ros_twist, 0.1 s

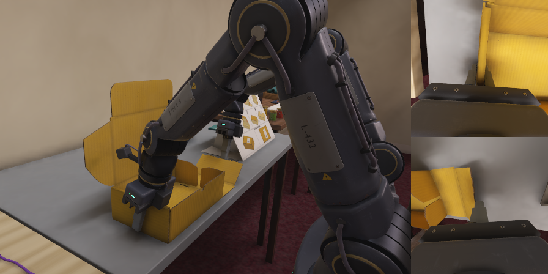R 501 -203 61, 0 28 -96, 0 -96 -28, 0. L 496 215 21, 30 0 -95, 0 -100 0, 13. Base. Camera 93 635 396, 48 -83 -28, -86 -51 5

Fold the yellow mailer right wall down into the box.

right_twist: {linear: {x: 0.000, y: 0.104, z: 0.022}, angular: {x: 0.67, y: 0.01, z: 0.02}}
right_gripper: {position: 0.000}
left_twist: {linear: {x: 0.000, y: 0.000, z: 0.000}, angular: {x: 0.00, y: 0.00, z: 0.00}}
left_gripper: {position: 0.013}
cmd_vel: {linear: {x: 0.000, y: 0.000}, angular: {z: 0.00}}
